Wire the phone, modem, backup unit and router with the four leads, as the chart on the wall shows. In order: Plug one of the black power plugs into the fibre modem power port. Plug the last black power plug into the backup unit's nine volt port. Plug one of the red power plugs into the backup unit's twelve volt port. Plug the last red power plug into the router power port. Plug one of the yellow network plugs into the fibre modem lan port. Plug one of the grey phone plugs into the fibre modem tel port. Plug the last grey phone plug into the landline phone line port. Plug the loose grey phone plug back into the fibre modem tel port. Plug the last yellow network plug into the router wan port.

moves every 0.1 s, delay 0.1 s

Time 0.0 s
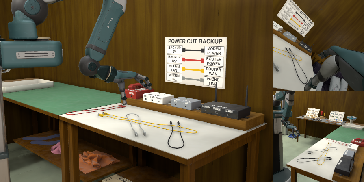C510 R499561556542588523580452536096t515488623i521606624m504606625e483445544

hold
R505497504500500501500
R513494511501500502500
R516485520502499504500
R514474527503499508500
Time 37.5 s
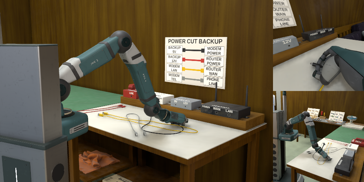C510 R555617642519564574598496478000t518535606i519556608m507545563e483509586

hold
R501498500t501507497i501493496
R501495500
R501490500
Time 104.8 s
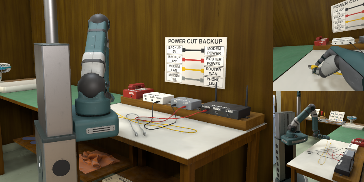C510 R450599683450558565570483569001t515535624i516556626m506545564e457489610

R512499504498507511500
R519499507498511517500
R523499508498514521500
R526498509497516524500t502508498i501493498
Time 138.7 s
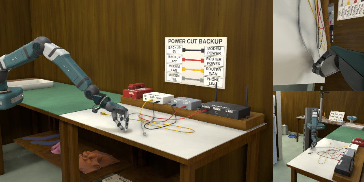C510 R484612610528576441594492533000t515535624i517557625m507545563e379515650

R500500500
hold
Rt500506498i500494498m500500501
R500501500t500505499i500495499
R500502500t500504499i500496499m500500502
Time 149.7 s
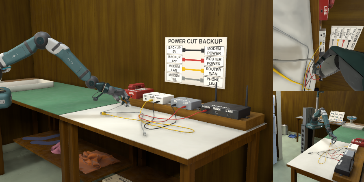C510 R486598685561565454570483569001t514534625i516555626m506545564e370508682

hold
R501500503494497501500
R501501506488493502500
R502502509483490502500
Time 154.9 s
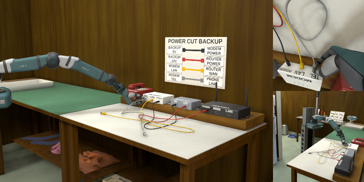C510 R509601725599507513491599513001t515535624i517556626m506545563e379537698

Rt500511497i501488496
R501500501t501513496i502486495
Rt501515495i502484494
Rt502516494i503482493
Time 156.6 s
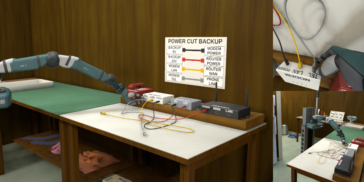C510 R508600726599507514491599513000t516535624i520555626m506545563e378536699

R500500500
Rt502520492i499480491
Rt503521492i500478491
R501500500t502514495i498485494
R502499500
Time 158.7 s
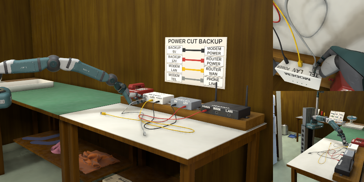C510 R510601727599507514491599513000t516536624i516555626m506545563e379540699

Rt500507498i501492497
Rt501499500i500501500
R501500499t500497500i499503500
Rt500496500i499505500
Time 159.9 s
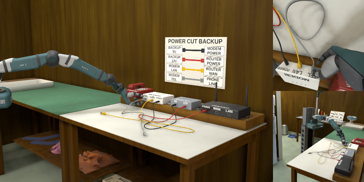C510 R503600726599506514492599513012t516528624i515566625m506543571e376525698

R456481496510508504500
R458484509518513507500m500501502
R463489519523516509500
R468491522524518509500
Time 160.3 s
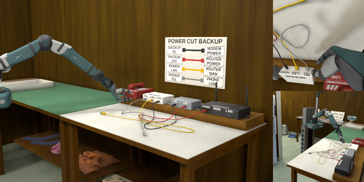C510 R486593726599511503489594532012t516528624i515566625m506543574e366507699

R471492524525518510500
R472493525524518510500
R473494526524518511500
R474494526523518511500
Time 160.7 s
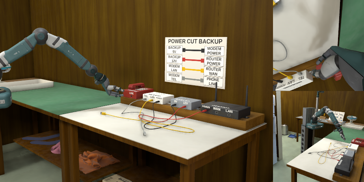C510 R473590734595527484490576565012t516528624i515566625m506543574e360500702

R475494526523518511500
R475494527522518511500
R476494526522518512500
R476494525522519513500
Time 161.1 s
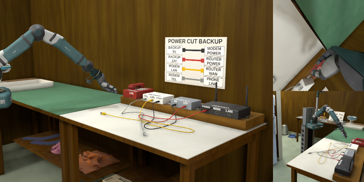C510 R463589744583548473500549587012t516528624i515566625m506543574e355495705

R476495525521519513500
R476495525521519513500
R476495525521519512500
R477494524521520513500
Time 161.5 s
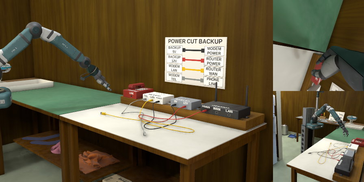C510 R452587754564571470519523595012t516528624i515566625m506543574e350492707

R477495524520520514500
R477495524520520514500
R476496524520520513500
R477496523519520513500
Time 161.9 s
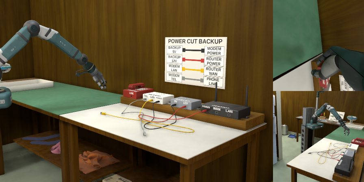C510 R442586764541588478544502590012t516528624i515566625m506543574e346490709

R480497520516518512500
R484497516513515510500
R488497512510511508500
R491498509507507505500
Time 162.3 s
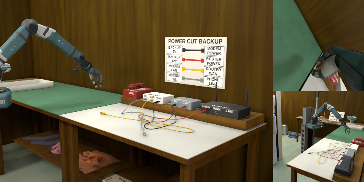C510 R433585772522597491565492576012t516528624i515566625m506543574e344488710

R495500505503504503500
hold
R500500500500500500500
hold
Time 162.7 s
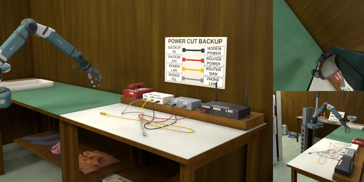C510 R432585774518598494569491572012t516528624i515566625m506543574e343488710

hold
B500500499
B499500491
B496500478
R500500499 B493500461
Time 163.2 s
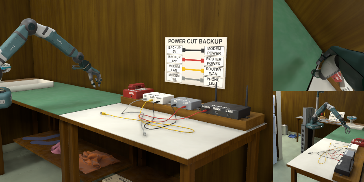C510 R433585771519598494569491571012t516528624i515566625m506543574e344488708

R500500498 B491500447
B489501436
R501500499 B488501429
B487501426
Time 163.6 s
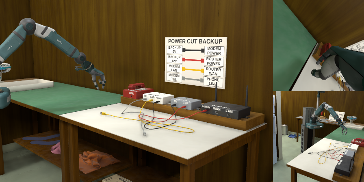C510 R443585745517598491580491560012t516528624i515566625m506543574e345488696

B488501428
B488501433
B490501441
B492500453
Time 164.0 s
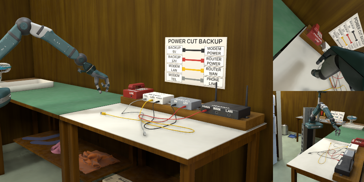C510 R450585709515598488590491542012t516528624i515566625m506543574e344488682

R500500500 B495500469
R500500501 B497500485
B501500492
R500500501 B504500487
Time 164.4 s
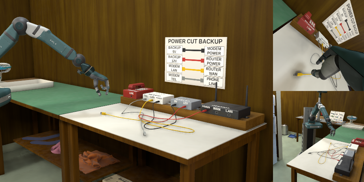C510 R450585696514598487593491535012t516528624i515566625m506543574e343488677

B508500475
R501501499 B512500462
R500500498 B515500451
B518499441
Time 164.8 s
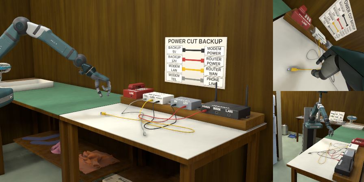C510 R456585681513598485596491527012t516528624i515566625m506543574e348488670

B520499433
R500500499 B523499427
B524498423
B525498418
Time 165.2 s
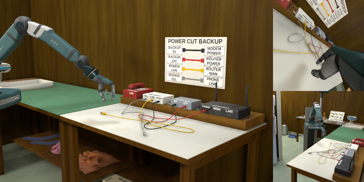C510 R463585644510598483599491508012t516528624i515566625m506543574e356488654

R500500499 B525498417
B525498418
B525498420
B524498425
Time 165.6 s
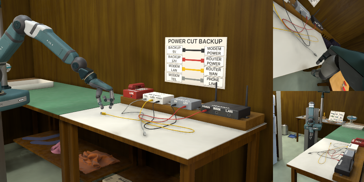C510 R462585599506598481598491484012t516528624i515566625m506543574e360488633

B521499432
B519499439
B516499448
R500499500 B513499457
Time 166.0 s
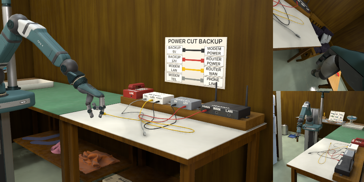C510 R453585563502598480594491466012t516528624i515566625m506543574e361488617

B510499469
R500499501 B506500481
R500500501
R500500502
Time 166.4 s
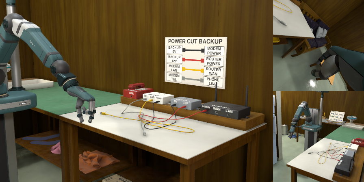C510 R448585548500598481591491458012t516528624i515566625m506543574e360488612

hold
hold
R500500499
hold
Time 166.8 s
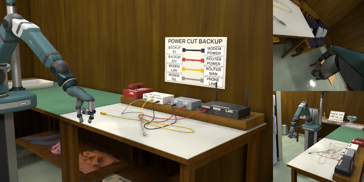C510 R448585549501598480591491459012t516528624i515566625m506543574e360488612

hold
R501500501
R509501507500498500500
R519501514500496500500
R529502522500494500500
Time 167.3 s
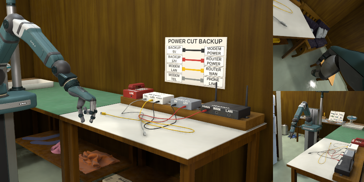C510 R452585552501598481592491461012t516528624i515566625m506543574e362489613

R536502528500493500500
R542502532500492500500
R545503534500491500500
R547504535500491499500
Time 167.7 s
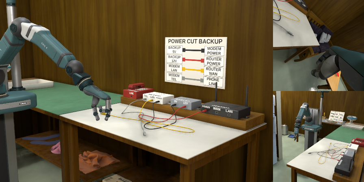C510 R468586564503598481596492472012t516528624i515566625m506543574e370494616

R546504536500492499500
R546504536500492499500
R547504536500492500500
R546505536500493500500
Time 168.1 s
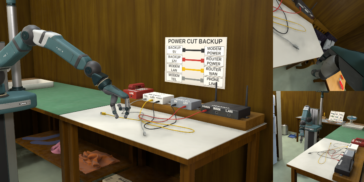C510 R488588578505598481598492483012t516528624i515566625m506543574e380504619

R545507535500493499500
R538510530500494499500
R529513524500496499500
R517516514500498499500
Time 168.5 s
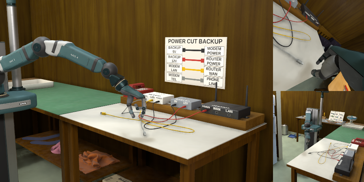C510 R503592590506598482599492491012t516528624i515566625m506543574e389518623

R507516506500499499500
R501510501
hold
hold
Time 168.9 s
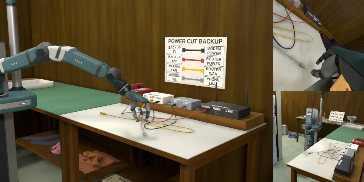C510 R505596592507598482599491492012t516528624i515566625m506543574e391521623

hold
hold
R501504503501501499500
R503509506502502497500
R504514509502502496500
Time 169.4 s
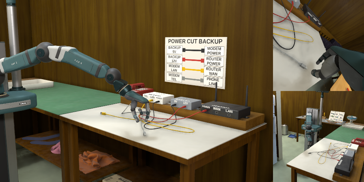C510 R506598593509598483599490491012t516528624i515566625m506543574e391521624

R505517511503503495500
R505521511503503495500
R505523509503502495500
R502522505
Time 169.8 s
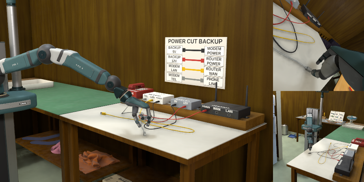C510 R508606597515598487598483487012t516528624i515566625m506543574e393525625

R501519502
R500513500
R500510500t500504500i500495500
hold
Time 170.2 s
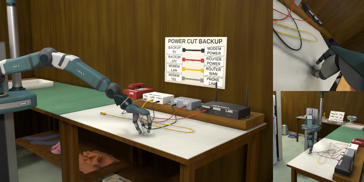C510 R508612598516598487598483486011t515529624i515565625m506543574e394528625

R500502499t499504500i500495500
Rt500504500i501495500
Rt500504500i501495500
Rt500504500i501495500
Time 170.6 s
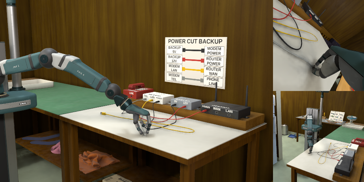C510 R508612598516598487598483486003t515533624i516559626m506543574e394528625

R500501500t500504500i500494500
Rt500502499i500496499m500500499
Rm500500498
Rm500500497
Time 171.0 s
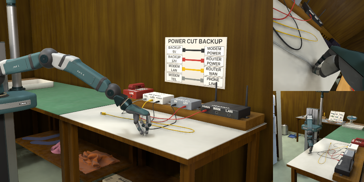C510 R508612598516598487598483486002t515534624i516557626m506544573e394528625

Rm500500497
Rm500500497
hold
R500501500499499500500
R500501501493493500500
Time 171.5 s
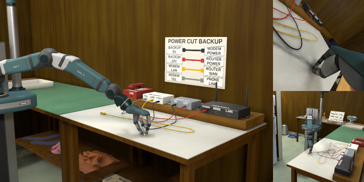C510 R508612598516598487598483487002t515534624i516557626m507544570e394528625

R499502502487487501500
R499502502483484500500
R499502502482484499500
R499503503482485498500
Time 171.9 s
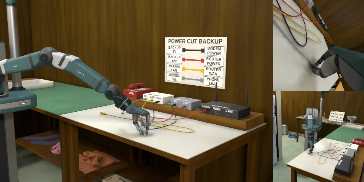C510 R508612598520593469598482510001t516534624i516557626m507544570e394527626

R499503503482486497500
R498503502482487496500
R498503502483488495500
R498503502483489494500
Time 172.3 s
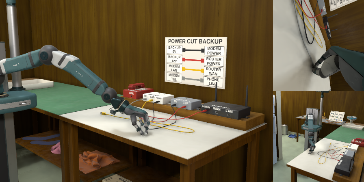C510 R508613598532582452593482532001t515535624i516557626m507544570e393524627

R498503502483490493500
R498503501483491492500
R498503501485493492500
R499502501491496495500
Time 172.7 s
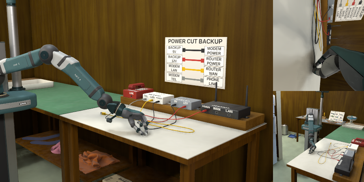C510 R508613598547565440586482548001t515534624i516557626m507544570e393524628

R500501500496498498500
R500500500
hold
hold
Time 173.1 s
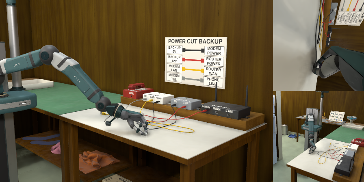C510 R508613599549562438585483550001t515534624i516557626m507544570e394525628

Rt501503499i501495498
Rt502508498i502491496m500500499
R500498500t502514496i503486494m500500497
R500495500t502515496
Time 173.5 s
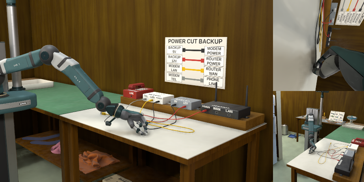C510 R508613599549562438585483550000t515535624i517555625m507544568e394525628

R500490500m500500497
R500485500m500500497
R500477500
R500471500t502514495m500501498
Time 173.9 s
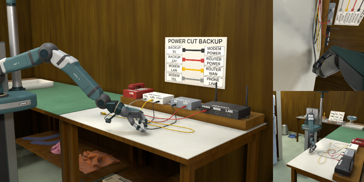C510 R508607599549562438585483550000t515535624i518556625m507544565e392520629

R500473500
R500480499
R500489499
hold
